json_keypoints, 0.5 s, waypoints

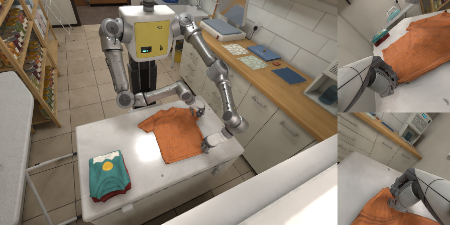R 501 175 27, 1 3 -100, 34 94 4, 13, tips 16 35 134, 25 64 136, 7 65 136, -11 61 132. L 750 98 25, 0 -4 -100, 8 100 -4, 0, tips 19 -50 129, 25 -62 134, 6 -60 133, -11 -60 132. Base. Camera 1050 -355 829, -58 33 -74, 42 91 9
{"right": {"points": [499.2, 170.5, 147.1, 495.2, 158.9, 26.6, 506.5, 190.1, 27.8], "thumb": [16.0, 35.0, 133.8], "index": [25.2, 63.9, 135.6], "middle": [6.6, 65.0, 135.5], "ring": [-11.3, 61.5, 131.7]}, "left": {"points": [750.3, 102.7, 145.3, 750.9, 108.4, 25.0, 749.4, 88.5, 25.7], "thumb": [18.8, -49.5, 129.5], "index": [25.1, -61.7, 134.2], "middle": [5.7, -59.9, 132.9], "ring": [-11.3, -60.4, 131.6]}, "base": [0.0, 0.0, 0.000]}

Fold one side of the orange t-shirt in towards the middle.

{"right": {"points": [498.5, 166.1, 143.3, 496.3, 160.4, 23.0, 503.2, 179.1, 23.7], "thumb": [17.6, 43.5, 134.8], "index": [24.9, 52.4, 135.4], "middle": [6.6, 55.0, 135.5], "ring": [-11.3, 50.9, 130.8]}, "left": {"points": [750.0, 99.9, 142.3, 750.5, 106.0, 22.1, 749.0, 86.1, 22.7], "thumb": [22.1, -80.3, 112.1], "index": [20.9, -38.0, 124.1], "middle": [5.8, -48.6, 128.9], "ring": [-11.3, -55.8, 131.6]}, "base": [0.1, 0.0, 0.000]}
